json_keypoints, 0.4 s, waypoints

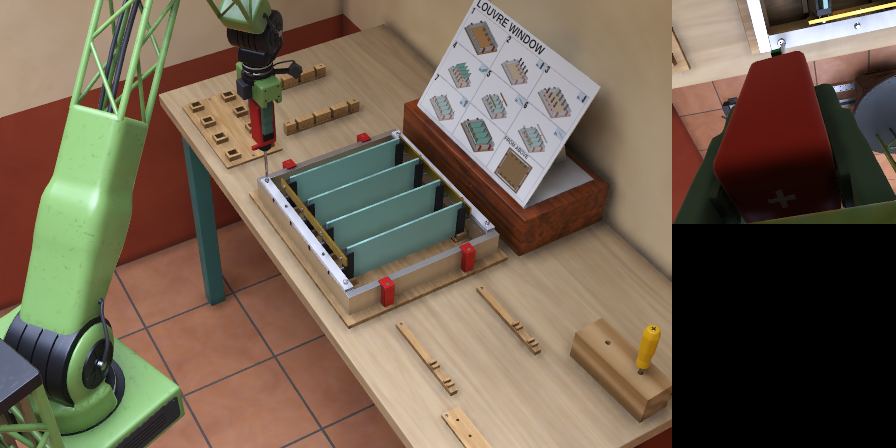R 761 242 223, -1 0 -100, -29 -96 0, 42. Base. Camera -377 -957 1493, 55 48 -69, 65 -76 -1
{"arm": {"points": [762.4, 242.2, 342.8, 770.2, 271.4, 222.6, 752.3, 212.4, 222.9]}, "base": [0.0, 0.0, 0.000]}

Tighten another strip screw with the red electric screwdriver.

{"arm": {"points": [762.3, 242.9, 332.3, 767.8, 265.2, 212.2, 754.0, 219.7, 212.5]}, "base": [0.0, -0.1, 0.000]}
